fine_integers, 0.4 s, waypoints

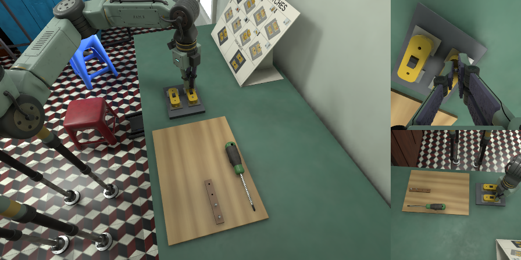R 679 216 56, -1 -1 -100, 78 63 -1, 6. Camera 650 -358 552, 5 58 -81, 99 -11 -2
67857,21627,5613,-13501,-28310,160,629

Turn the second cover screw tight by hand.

68183,21779,5618,-20846,-23472,183,2107
